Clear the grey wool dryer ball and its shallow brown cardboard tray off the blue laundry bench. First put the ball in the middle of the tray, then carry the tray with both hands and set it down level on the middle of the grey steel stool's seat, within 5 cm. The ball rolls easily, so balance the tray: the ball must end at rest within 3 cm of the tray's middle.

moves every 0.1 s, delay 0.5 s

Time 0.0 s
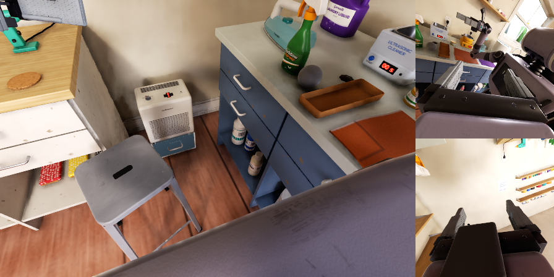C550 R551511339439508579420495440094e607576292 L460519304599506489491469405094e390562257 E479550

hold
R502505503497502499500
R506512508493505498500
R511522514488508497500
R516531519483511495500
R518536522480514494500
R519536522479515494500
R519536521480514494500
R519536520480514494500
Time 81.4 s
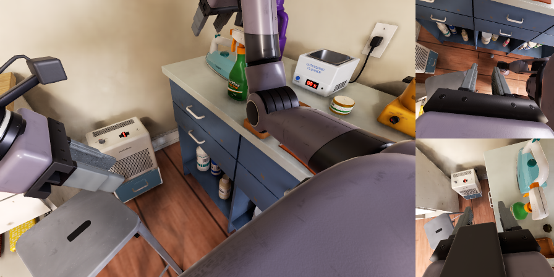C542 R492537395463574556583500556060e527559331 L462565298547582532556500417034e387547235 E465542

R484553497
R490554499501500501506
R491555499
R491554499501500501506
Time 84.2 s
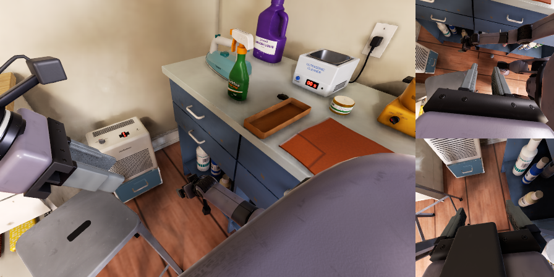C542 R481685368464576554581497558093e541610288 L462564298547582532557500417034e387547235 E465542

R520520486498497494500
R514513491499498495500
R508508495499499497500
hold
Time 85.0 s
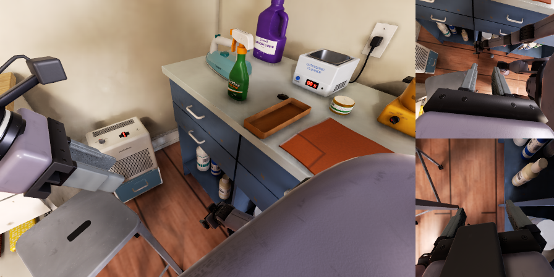C542 R503710352476586546571484569093e546612286 L462564298547582532556500417034e387547235 E465542

R500505500e501506499 L500506500e500506500
R500509500e501510500 L500510500e500509500
R500513501e501514500 L500513500e500513500
R500518501e500518500 L500517500e500517500
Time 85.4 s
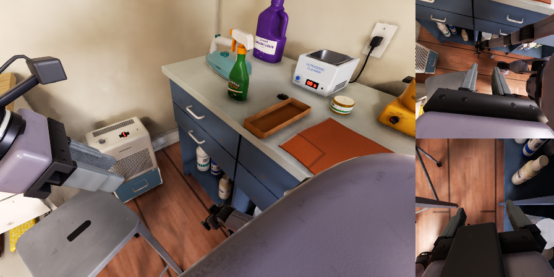C542 R503710352476586545571484569093e546612286 L462564298547582532556500417034e387547235 E465542

R500521500e499520500 L500520500e500521500
R499523500e496519503 L500524500e500523500
R499525500e493518505 L500526500e500523499
R500525500e495519503 L500524500e500522499
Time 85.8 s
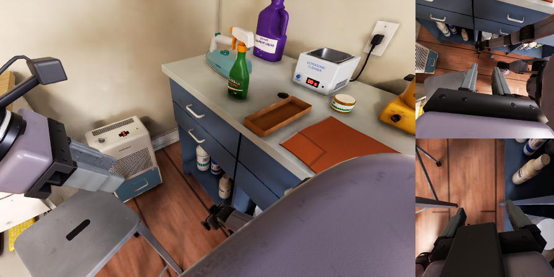C542 R503710352476586545571484569093e546612286 L462565298547582532556500417034e387548234 E465542

R500523500e498521501 L500522500e500522500
R500521500e501522500 L500521500e500522500
R500520499e501521499 L500521500e500521500
R501520499e501521499 L500519500e500519500
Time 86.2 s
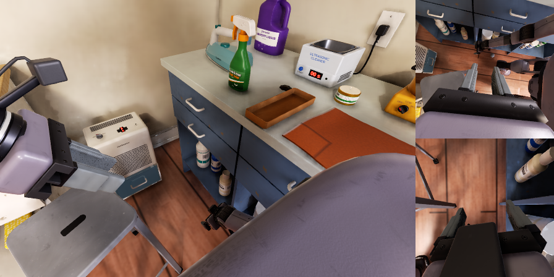C542 R503711352476586545571484569093e544612288 L462566298547582532556500417034e387549234 E465542

R500520500e500520500 L500520500e500520500
R500520501e500520500 L500520500e500520500
R499521501e499520501 L500521500e500521500
R499521500e501522499 L500520500e500521500
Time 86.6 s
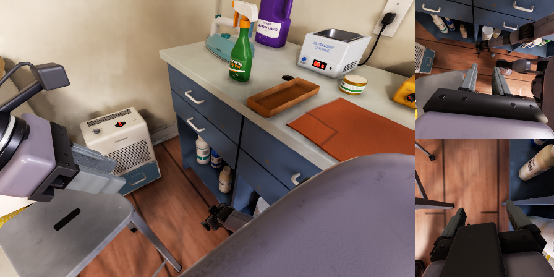C542 R503712352476586545571484569093e544612288 L462566298547582532557500417034e387549234 E465542

R500521499e501522499 L500521500e500521500
R501521499e501521499 L500520500e500520500
R500521500e499520501 L500522500e500521500
R500520501e499520501 L500521500e500521500
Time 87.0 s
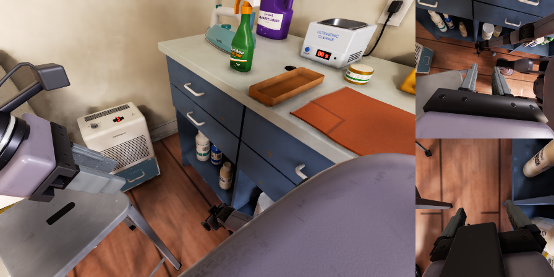C542 R503712352476586545571484569093e543612288 L462566298547582532556500417034e387549234 E465542

R500520500e501521499 L500520500e500520500
R500521500e500521500 L500520500e500520500
R500520500e501521499 L500520500e500520500
R499520500e500521500 L500521500e500521500
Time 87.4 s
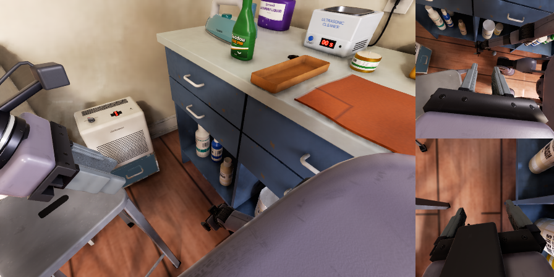C542 R503712352476586545571484569093e544611288 L462566298547582532557500417034e387548234 E465542

R500521499e500520500 L500521500e500521500
R500521500e499520501 L500521500e500521500
R500521501e500520500 L500520500e500520500
R500521500e500521500 L500521500e500521500
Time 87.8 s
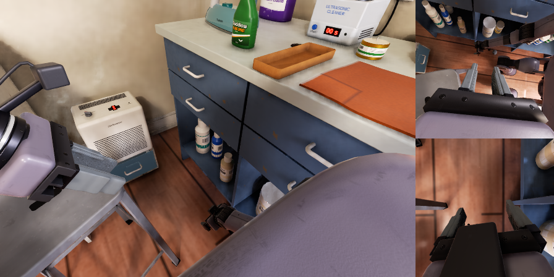C542 R503712352476586545571484569093e544612288 L462566298547582532556500417034e387549234 E465542

R500520500e502521499 L500520500e500521500
R501521500e501521499 L500521500e500521500
R501521500e500521500 L500520500e500520500
R499521500e500521500 L500521500e500521500
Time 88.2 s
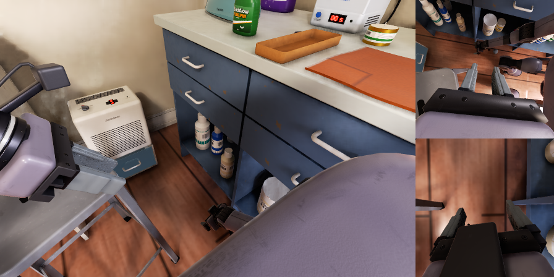C542 R503712352476586545571484569093e543612288 L462566298547582532556500417034e387549234 E465542

R499520500e501522499 L500520500e500521500
R500518500e504523497 L500518500e500520501
R501515500e509524494 L500515500e500517501
R500511500e506517496 L500511500e500513501
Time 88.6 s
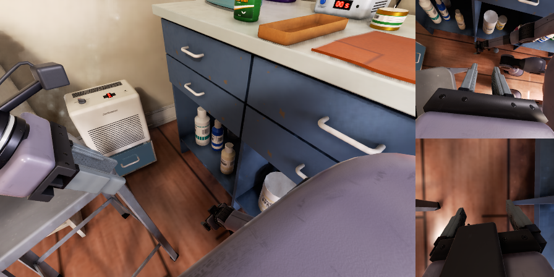C542 R503712352476586545571484569093e544612288 L462566298547582532556500417034e387549234 E465542

R500507500e502509499 L500507500
hold
hold
hold
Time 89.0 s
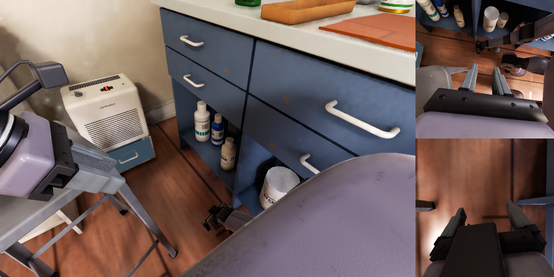C542 R503711352476586545571484569093e545613287 L462565298547582532556500417034e387548234 E465542

hold
hold
hold
Re503499504
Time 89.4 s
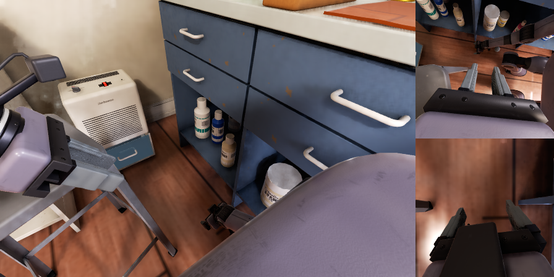C542 R503710352476586545571484569093e546612286 L462564298547582532557500417034e387547235 E465542

hold
R505503497500499499500
R510507490499499498500
R519512482497498496500e514502496
R526516477497497495500e519501498
R531519473496496494500e520500498
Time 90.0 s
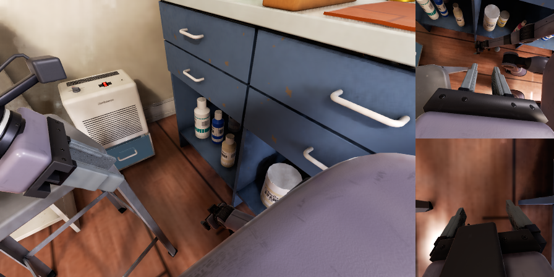C542 R503710352476586545571484569093e547611287 L462564298547582532556500417034e387547235 E465542

R531520471496496494500e517500497
R531519472496497494500e514500498
R531519472496497493500e512500498
R533517472496497493500e512499498
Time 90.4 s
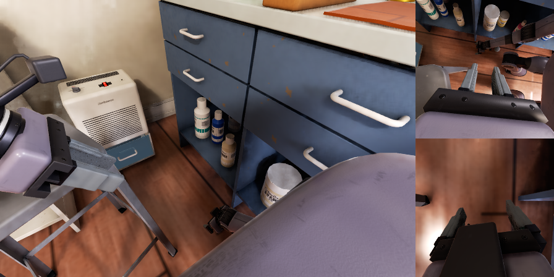C542 R508714347478588542569483571093e552612286 L462564298547582532556500417034e387547235 E465542

R533515472496497494500e513499496
R535511474496498494500
R533508476496499494500
R531505479497499495500
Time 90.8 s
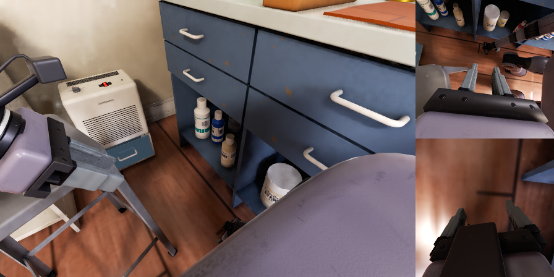C542 R522722334485592536563481575093e559612284 L462564298547582532557500417034e387547235 E465542

R526503482498499496500
R521501487498500497500
R515501491498500498500
R510501494
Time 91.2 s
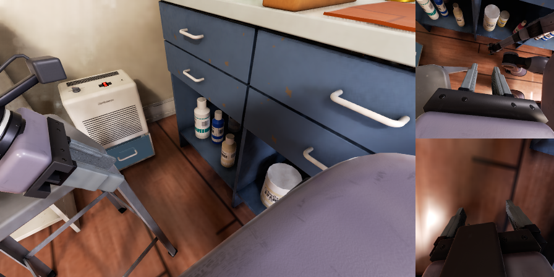C542 R538728321493595530558480579093e565612282 L462564298547582532556500417034e387547235 E465542

R503500497500500499500
hold
hold
hold
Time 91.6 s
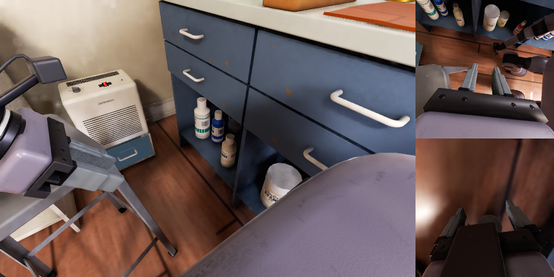C542 R547729315497596527557479580093e571611279 L462564298547582532556500417034e387547235 E465542

hold
hold
R500501501
hold
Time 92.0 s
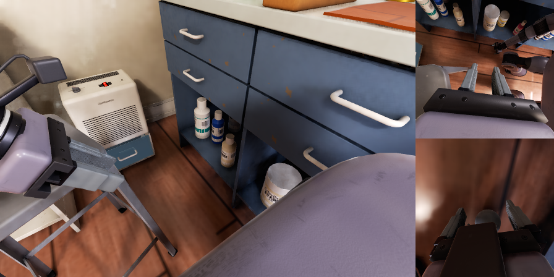C542 R548729314499596527556479580093e572611278 L462564298547582532556500417034e387547235 E465542

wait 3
Re501499505
hold
R501501500e500498507
R504503497498500499500e498499505
R510505495497500498500
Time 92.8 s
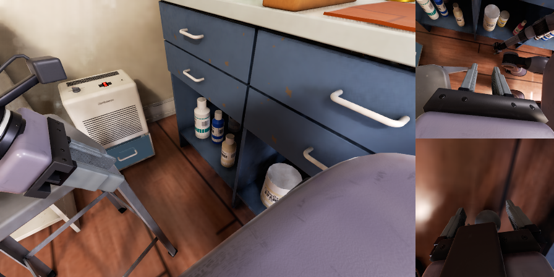C542 R548729315498596527556479580093e571611279 L462564298547582532556500417034e387547235 E465542

R515508491496500498500
R516510491496500498500
R514510492497500498500
R510509494498500499500
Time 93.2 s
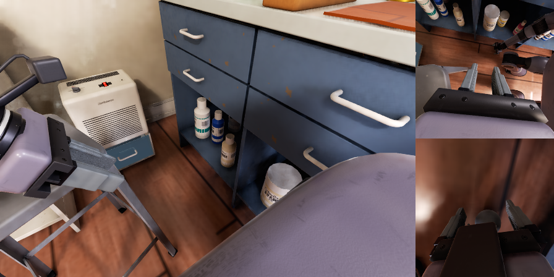C542 R549730314499596526556479580093e571610281 L462564298547582532556500417034e387547235 E465542

R508507496
R504505498
hold
hold
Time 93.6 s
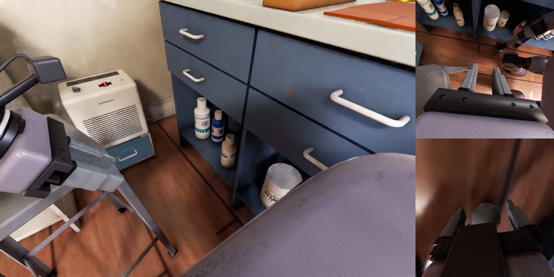C542 R555733311502598521556482581093e568611281 L462564298547582532557500417034e387547235 E465542

R500500500500500499460
R501500500500500499460
R500500500500500500460
hold
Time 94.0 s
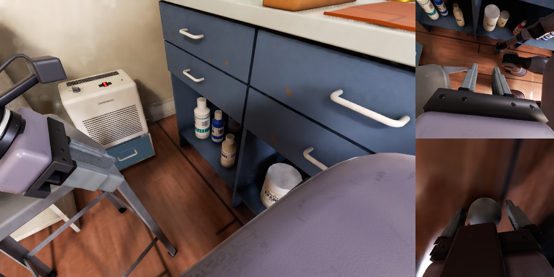C542 R558736309502598520556482581093e563612281 L462564298547582532556500417034e387547235 E465542

hold
R500500500500500500490
R500500500500500500490
R500500500500501500490
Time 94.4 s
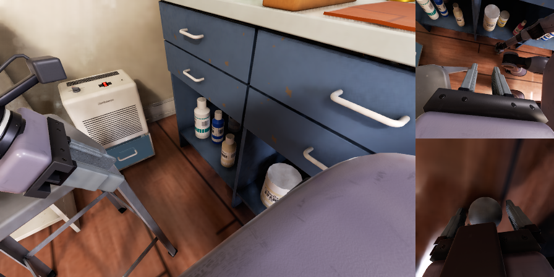C542 R558736309503598520555482581093e563612281 L462564298547582532556500417034e387547235 E465542

R500500500500500500490
R500500500500500500500
hold
hold
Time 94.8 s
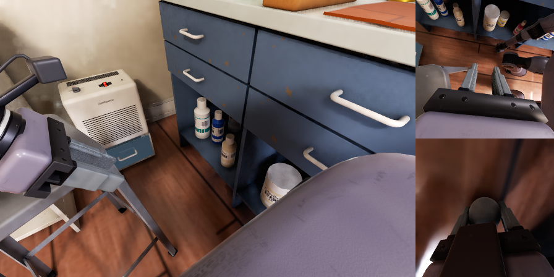C542 R558736309503598520555482581062e563612281 L462564298547582532556500417034e387547235 E465542

R500500500500500500492
hold
hold
hold
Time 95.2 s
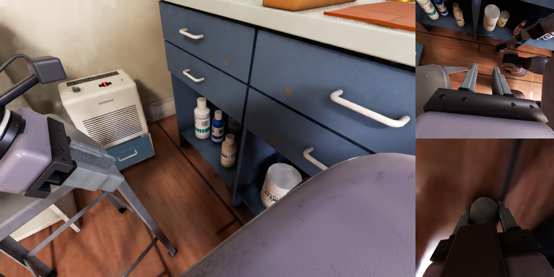C542 R558736309503598520556482581056e563612281 L462564298547582532556500417034e387547235 E465542

R495496504
R489493508
R483491514502502502490
R477490520504503504490
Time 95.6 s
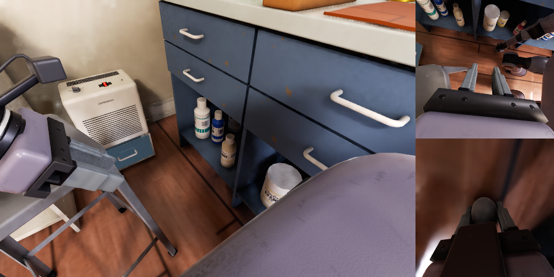C542 R558736309503598520556482581051e563612281 L462564298547582532556500417034e387547235 E465542

R472489527506505506500
R467489531507506507500
R471490526506505507500
R485495512
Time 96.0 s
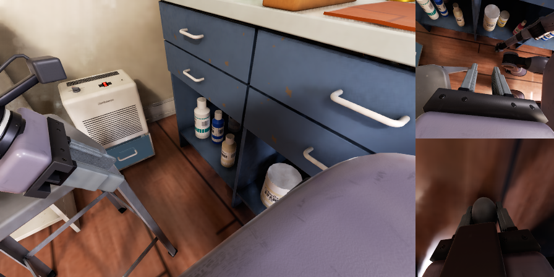C542 R555734312503598520556482581050e566611283 L462564298547582532556500417034e387547235 E465542

R498499503500501501503
hold
hold
R500500500
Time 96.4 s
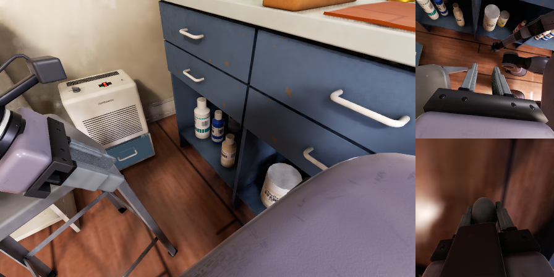C542 R542729323496596529564481575047e564611285 L462564298547582532556500417034e387547235 E465542

hold
hold
hold
hold
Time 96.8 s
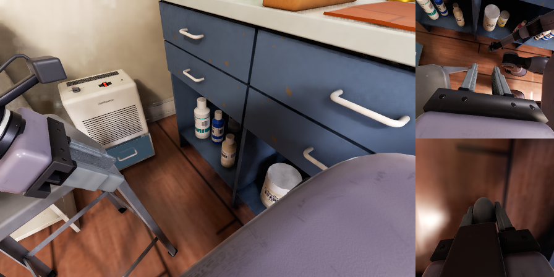C542 R540729325494595529565481573050e564611285 L462564298547582532556500417034e387547235 E465542

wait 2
R503501497499499499500
R506501493498499498500
R510502490498498497500
R513503486497497497500
R517503482496496496500
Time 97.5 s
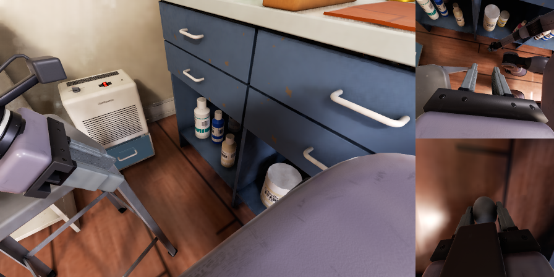C542 R540729325494595529565481573051e563611285 L462564298547582532556500417034e387547235 E465542

R519503481496495495500
R518504483496496495500
R516505485497497496500
R514506489
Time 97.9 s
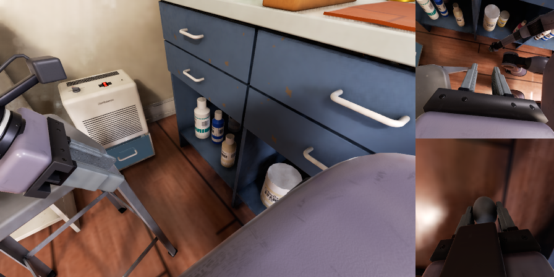C542 R544730321497597526562481576051e566611284 L462564298547582532556500417034e387547235 E465542

R511506491499499499500
R507505494
R505503496500500500530
R503502498
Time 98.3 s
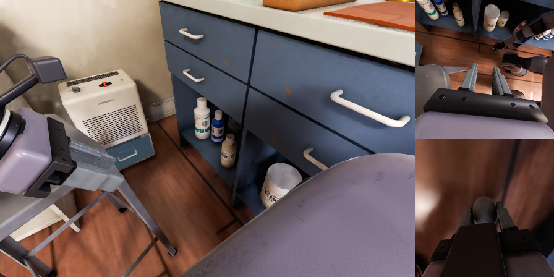C542 R552731313502598521556482581051e569610283 L462564298547582532556500417034e387547235 E465542

hold
hold
hold
hold
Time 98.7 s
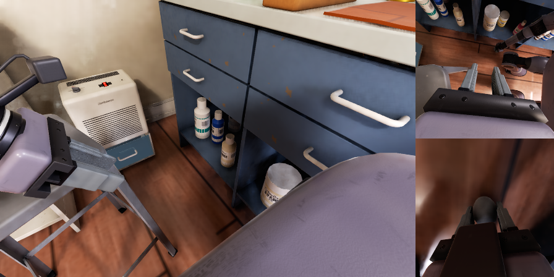C542 R555733311503598520556482581051e568611281 L462564298547582532556500417034e387547235 E465542

Re500498505
hold
R500501501
R501504500
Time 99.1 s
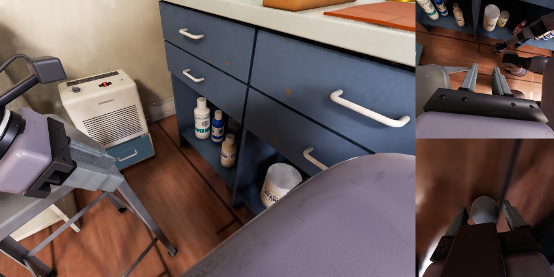C542 R556734310503598520556482581081e568611281 L462564298547582532556500417034e387547235 E465542

R502506499
R503506498
hold
R501501500
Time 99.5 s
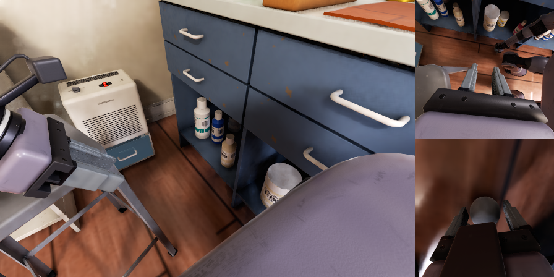C542 R556734310503598520556482581081e567611282 L462564298547582532556500417034e387547235 E465542

hold
R500501500500500500472
hold
hold
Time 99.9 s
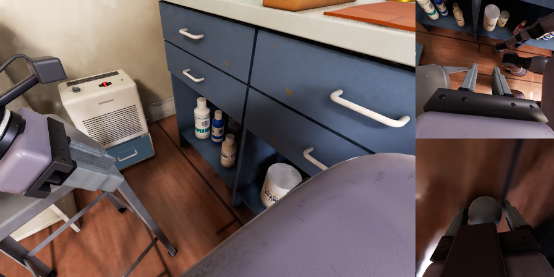C542 R556736310503598520556482581081e562612282 L462564298547582532557500417034e387547235 E465542

hold
hold
hold
hold
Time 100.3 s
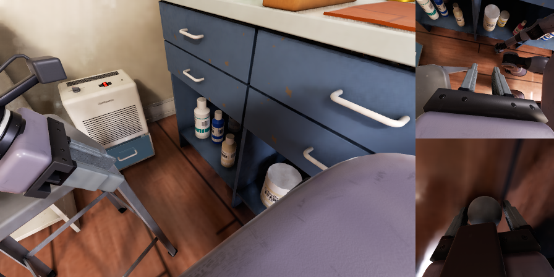C542 R557736310503598520556482581081e560612282 L462564298547582532556500417034e387547235 E465542

hold
hold
hold
hold
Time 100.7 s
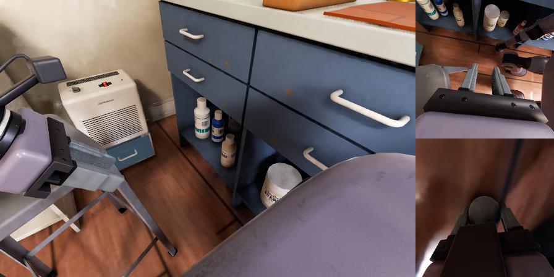C542 R557736310503598520556482581061e560612282 L462564298547582532556500417034e387547235 E465542

R500500500500500500496
hold
hold
hold
hold
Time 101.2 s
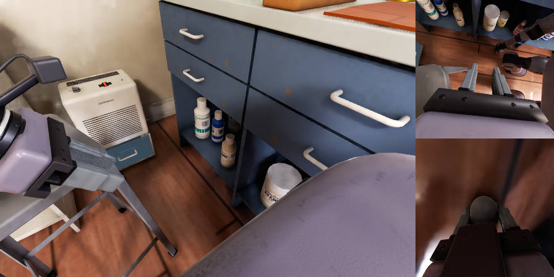C542 R557736310503598520556482581056e560612282 L462564298547582532556500417034e387547235 E465542

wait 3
R500500500500500500496
R500500500500500500509
R500500500500500500490
hold
R497498502500500500508
R493495505
R489492509501501501508
R484491514502502502508
R478490520504503504508
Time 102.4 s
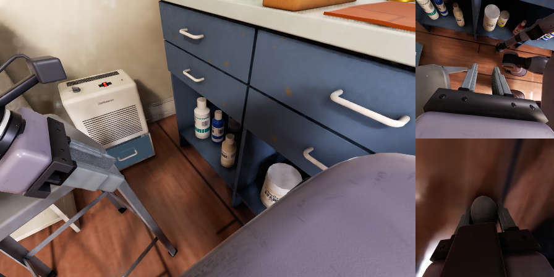C542 R557736310503598520556482581054e560612282 L462564298547582532556500417034e387547235 E465542

R472489526506505506508
R468488530507507508500
R465487531507507509508
R463485530506507509500
